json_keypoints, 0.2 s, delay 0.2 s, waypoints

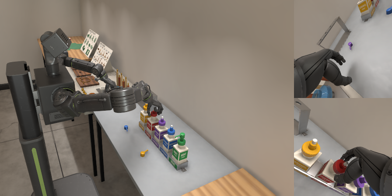R 538 -223 158, -1 -1 -100, 99 -10 -1, 45, tips 12 10 104, 20 68 105, 5 67 105, -8 33 52, -18 33 46. L 453 269 89, 0 0 -100, -87 50 0, 45, tips 12 -11 104, 20 -68 105, 5 -68 106, -8 -34 55, -18 -33 50. Base. Camera -46 -1177 829, 43 78 -45, 88 -47 4
{"right": {"points": [539.9, -221.6, 278.2, 506.1, -219.4, 158.7, 570.4, -225.9, 157.8], "thumb": [12.2, 10.1, 104.4], "index": [20.5, 67.5, 105.3], "middle": [5.3, 67.2, 105.0], "ring": [-7.9, 33.0, 51.7], "little": [-17.7, 32.6, 46.3]}, "left": {"points": [453.4, 269.0, 209.4, 424.9, 285.0, 89.4, 481.2, 252.6, 89.4], "thumb": [12.4, -10.6, 104.2], "index": [19.9, -68.1, 105.2], "middle": [5.4, -68.2, 105.5], "ring": [-8.3, -33.6, 55.2], "little": [-17.8, -33.0, 49.8]}, "base": [0.0, 0.0, 0.000]}

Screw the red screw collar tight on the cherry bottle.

{"right": {"points": [540.2, -222.5, 278.3, 510.2, -236.6, 158.6, 568.7, -209.6, 158.1], "thumb": [12.1, 10.0, 104.4], "index": [20.4, 66.9, 105.3], "middle": [5.3, 67.0, 105.0], "ring": [-7.9, 33.0, 53.3], "little": [-17.3, 31.8, 47.8]}, "left": {"points": [453.7, 269.2, 209.1, 425.2, 285.3, 89.2, 481.6, 252.9, 89.1], "thumb": [12.5, -10.4, 104.1], "index": [19.9, -67.6, 105.2], "ring": [-8.3, -33.6, 55.0], "little": [-17.9, -33.0, 49.2]}, "base": [0.0, 0.3, 0.000]}
